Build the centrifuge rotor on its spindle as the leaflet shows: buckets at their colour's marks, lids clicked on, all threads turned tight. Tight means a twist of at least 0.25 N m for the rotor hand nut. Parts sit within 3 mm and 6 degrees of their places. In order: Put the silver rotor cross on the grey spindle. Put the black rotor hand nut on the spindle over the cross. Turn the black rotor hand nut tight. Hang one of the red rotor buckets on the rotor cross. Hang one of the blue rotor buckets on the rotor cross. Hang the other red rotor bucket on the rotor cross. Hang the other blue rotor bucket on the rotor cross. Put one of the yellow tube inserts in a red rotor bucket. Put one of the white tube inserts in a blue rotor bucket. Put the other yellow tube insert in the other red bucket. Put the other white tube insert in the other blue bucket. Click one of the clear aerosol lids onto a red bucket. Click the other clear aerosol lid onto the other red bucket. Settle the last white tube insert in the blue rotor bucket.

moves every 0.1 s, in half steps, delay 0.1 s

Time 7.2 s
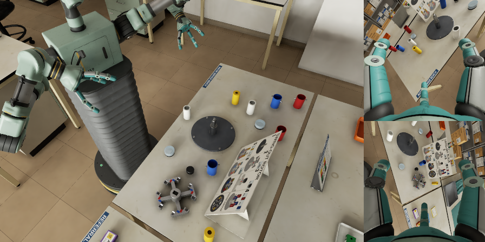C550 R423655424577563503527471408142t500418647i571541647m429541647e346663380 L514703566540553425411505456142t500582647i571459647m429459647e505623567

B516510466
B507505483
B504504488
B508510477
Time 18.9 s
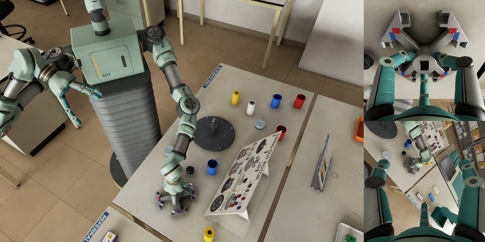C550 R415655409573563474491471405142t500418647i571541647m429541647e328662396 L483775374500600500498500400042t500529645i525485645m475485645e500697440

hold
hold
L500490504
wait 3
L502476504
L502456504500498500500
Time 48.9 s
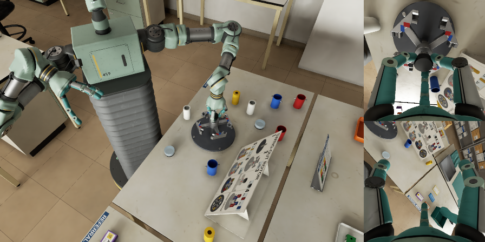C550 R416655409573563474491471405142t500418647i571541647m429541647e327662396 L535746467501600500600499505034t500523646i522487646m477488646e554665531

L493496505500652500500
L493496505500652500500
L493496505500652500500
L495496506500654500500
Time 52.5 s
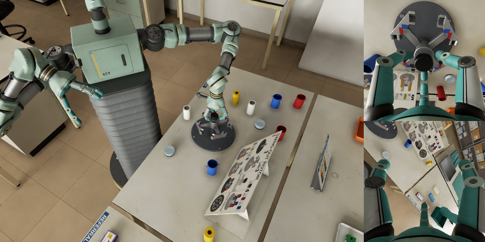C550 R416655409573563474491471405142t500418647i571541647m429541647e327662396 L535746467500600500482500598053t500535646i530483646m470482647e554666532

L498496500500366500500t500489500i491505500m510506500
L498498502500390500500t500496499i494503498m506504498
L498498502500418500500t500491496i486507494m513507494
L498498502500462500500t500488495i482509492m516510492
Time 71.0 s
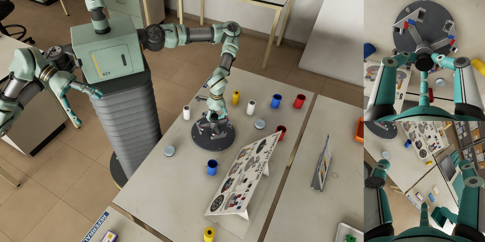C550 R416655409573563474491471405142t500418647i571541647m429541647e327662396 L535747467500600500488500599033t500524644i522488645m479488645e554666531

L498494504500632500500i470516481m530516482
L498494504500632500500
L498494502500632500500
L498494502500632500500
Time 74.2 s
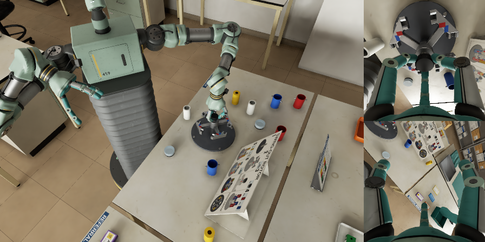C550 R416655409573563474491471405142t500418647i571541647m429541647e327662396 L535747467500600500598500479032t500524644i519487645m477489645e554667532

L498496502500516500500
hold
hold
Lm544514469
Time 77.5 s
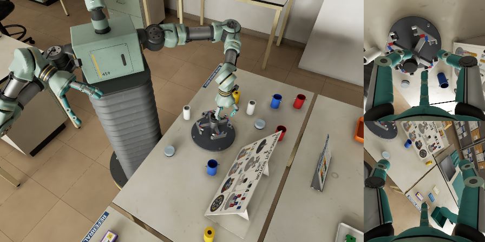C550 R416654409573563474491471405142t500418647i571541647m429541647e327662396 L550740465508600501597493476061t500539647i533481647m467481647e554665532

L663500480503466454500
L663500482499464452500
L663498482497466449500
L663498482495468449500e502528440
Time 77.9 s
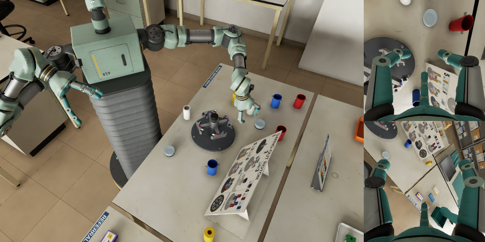C550 R416655409573563474491471405142t500418647i571541647m429541647e327662396 L578740461530595507595470494064t500540647i535480647m465480647e554669526

L661500482495472453500
L659498482494476457500
L642504484493482465500
L618514488494488475500
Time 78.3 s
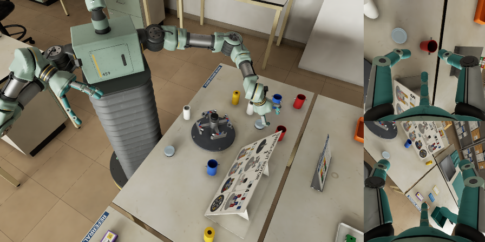C550 R416655409573563474491471405142t500418647i571541647m429541647e327662396 L606740458552585511584447511064t500540647i535480647m465480647e554673517

L583522492498494484500
L549524497
L522518500
L506510501498500498500
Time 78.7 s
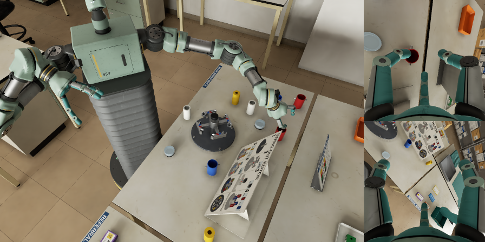C550 R416655409573563474491471405142t500418647i571541647m429541647e327662396 L623743456560579513577439517064t500540647i535480647m465480647e553678508

hold
hold
hold
hold
R498508502e500514500 L496506502e499512494
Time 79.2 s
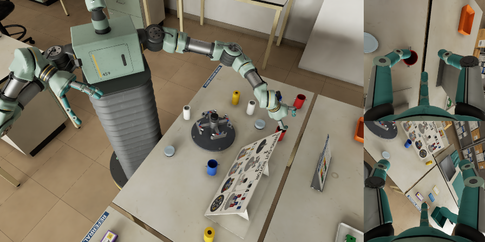C550 R416655409573563474491471405142t500418647i571541647m429541647e327662396 L624745456560579513577438517064t500540647i535480647m465480647e553679507

R496524502e500530500 L496522502e499528494
R496542502e500546500 L496540502e499546494
R496548502e500554500 L498546502e499556494
R498542502e502548498 L498540502e499550494
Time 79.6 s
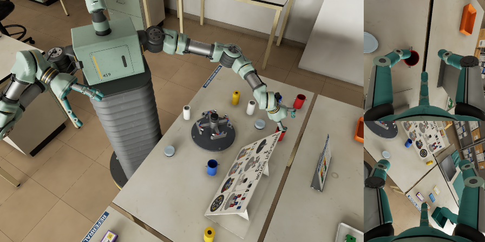C550 R416658409573563474491471405142t500418647i571541647m429541647e327666397 L624748456560579513577438517064t500540647i535480647m465480647e553682507

R498524502 L498522502e501532492
hold
hold
hold
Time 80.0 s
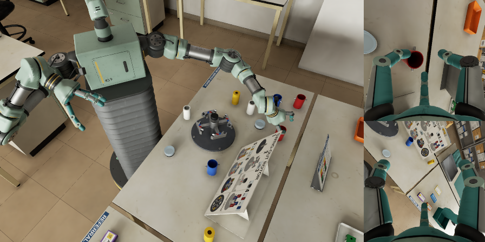C550 R416664409573563474491471405142t500418647i571541647m429541647e327672396 L624754456560579513577438517064t500540647i535480647m465480647e553689507

hold
hold
hold
L500502502
L504510502500502498500
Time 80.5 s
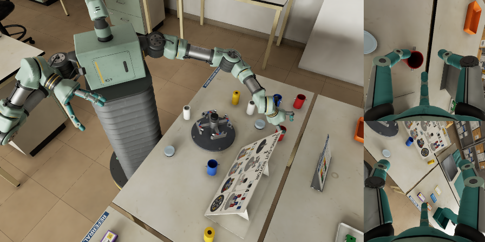C550 R416664409573563474491471405142t500418647i571541647m429541647e327672396 L624754456560579513577438517064t500540647i535480647m465480647e553688507

L508522503500504498500
L512534503500508500500
L510538503
L504538502
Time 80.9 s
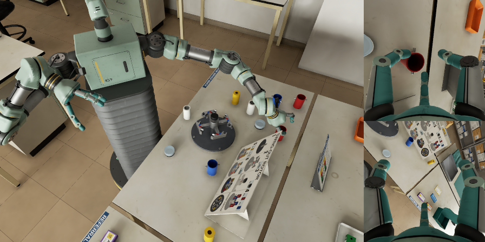C550 R416664409573563474491471405142t500418647i571541647m429541647e327672396 L626758456561579511577438515064t500540647i535480647m465480647e552690506

L500528502
L498518502t500496500i496502500m504502500
Lt500488500i490506500m511506500
L496500502t500497500i498501500m502501500
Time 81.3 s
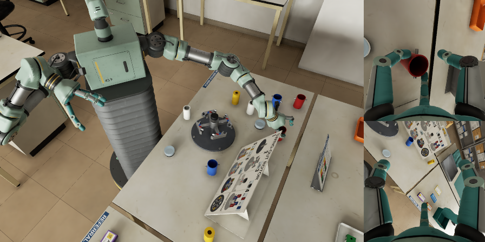C550 R416664409573563474491471405142t500418647i571541647m429541647e327672396 L627764456561579511578438514060t500538647i533481647m467481647e551693504

Lt500498499i495503498m505503498
L498494502t500497498i490505496m510504496
Lt500492497i486507495m514507495
hold
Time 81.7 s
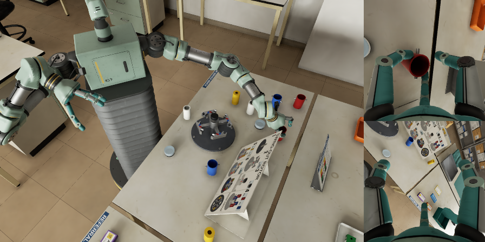C550 R416664409573563474491471405142t500418647i571541647m429541647e327672396 L626764456561579511578438514051t500531645i531484646m469484646e551693504

hold
hold
hold
hold
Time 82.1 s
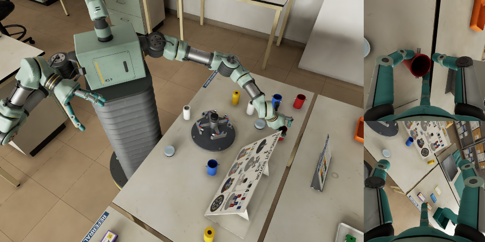C550 R416664409573563474491471405142t500418647i571541647m429541647e327672396 L627764456561579511578438514046t500526644i530486645m470487646e551693504

L496494502
hold
hold
hold
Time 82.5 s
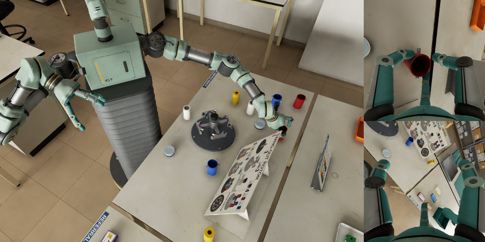C550 R416664409573563474491471405142t500418647i571541647m429541647e327672396 L627764456561579511578438514046t500526644i530486645m470487646e551693504

hold
hold
hold
L496480502
L496460502500502500500
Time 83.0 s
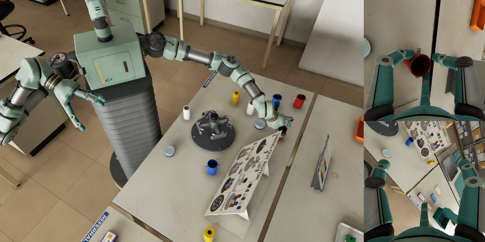C550 R416664409573563474491471405142t500418647i571541647m429541647e327672396 L626764456561579511578438514046t500526644i530486645m470487646e551693504

L498424502500510500500
L496394504500520500500
L493368505500530500500
L485362509500538500500
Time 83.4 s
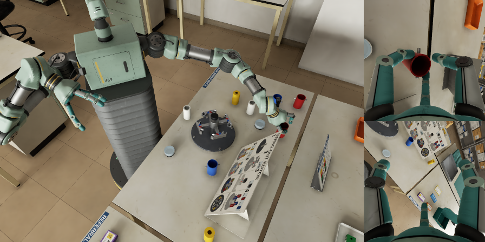C550 R416664409573563474491471405142t500418647i571541647m429541647e327672396 L626752456561579507578438509046t500526644i530486645m470487646e554685512

L462372514500544500500
L440392522500548500500
L417420530500550500500
L402446532500550502500
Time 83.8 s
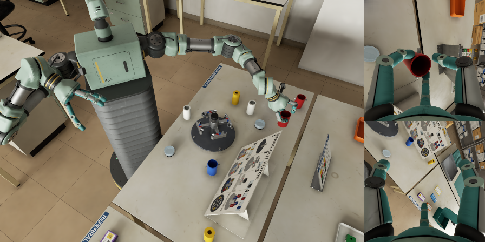C550 R416664409573563474491471405142t500418647i571541647m429541647e327672396 L620732458561579491578438489046t500526644i530486645m470487646e554674530

L396470536500550502500
L394486536500550502500
L394494536500550502500
L396498534502550502500
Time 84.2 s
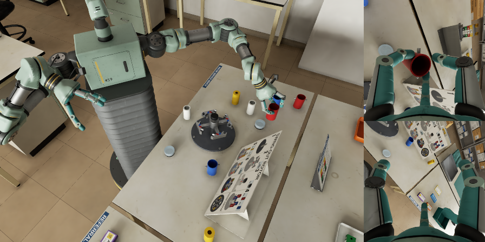C550 R416664409573563474491471405142t500418647i571541647m429541647e327672396 L606727463557579476573438470046t500526644i530486645m470487646e552666543

L396498534502548502500e467456569
L396498534502548502500e465460565
L396498534500550502500e461460566
L396496536500550502500e460460560
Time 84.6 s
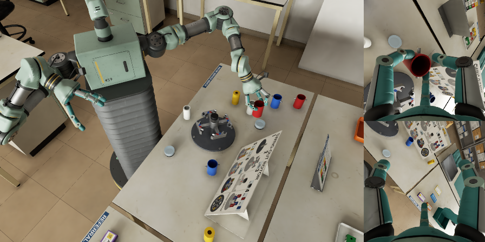C550 R416664409573563474491471405142t500418647i571541647m429541647e327672396 L589727468548579463562439450046t500526644i530486645m470487646e546658555

L392496537500550502500e458462556
L388496537500550502500
L382498538500550502500
L377500540500548500500
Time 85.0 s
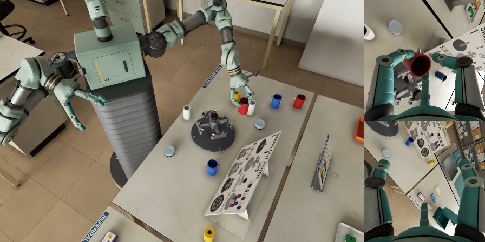C550 R416664409573563474491471405142t500418647i571541647m429541647e327672396 L569727474533580449543440433046t500526644i530486645m470487646e537649568

L373508540502544500500e460472540
L380520536502540500500e468488535
L413540528500532502500e486512519
L450554517500522502500e503528506
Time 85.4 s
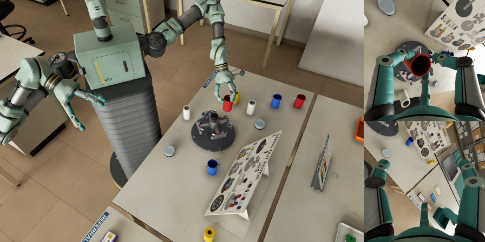C550 R416664409573563474491471405142t500418647i571541647m429541647e327672396 L551729480521580444527440425046t500526644i530486645m470487646e532646573

L479550508500514502500
L494538501
L498520502
hold
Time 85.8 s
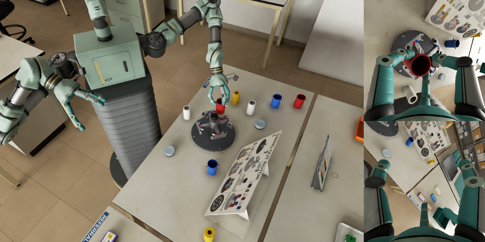C550 R416664409573563474491471405142t500418647i571541647m429541647e327672396 L545737482514580442520440422046t500526644i530486645m470487646e532650574

hold
hold
hold
hold
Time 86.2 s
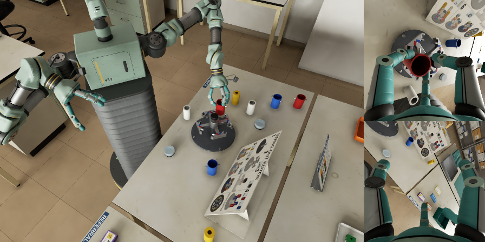C550 R416664409573563474491471405142t500418647i571541647m429541647e327672396 L545738482514580442519440422046t500526644i530486645m470487646e533651574

hold
hold
hold
L498498502
hold
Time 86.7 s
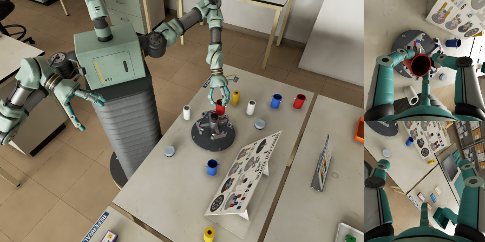C550 R416664409573563474491471405142t500418647i571541647m429541647e327672396 L545738482514580442519440422046t500526644i530486645m470487646e533651574

hold
hold
hold
hold
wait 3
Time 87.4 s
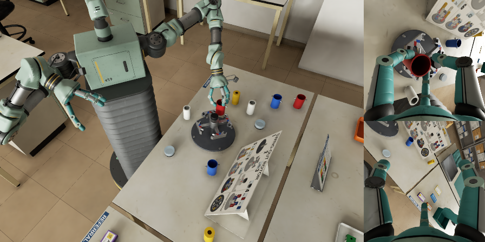C550 R416664409573563474491471405142t500418647i571541647m429541647e327672396 L545739482514580442519440422046t500526644i530486645m470487646e533651574

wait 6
L500498502500504500500
L500502502502508500500
L500504502502510500500
L498508502502510500500
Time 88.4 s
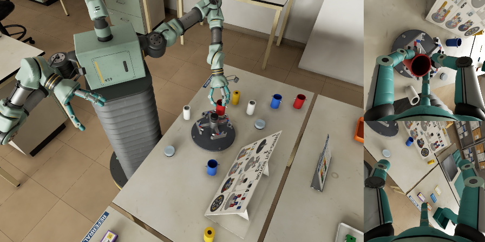C550 R416664409573563474491471405142t500418647i571541647m429541647e327672396 L545739482512581442517441421046t500526644i530486645m470487646e534650572

L498508502
L498508502
L498512502
L498516502
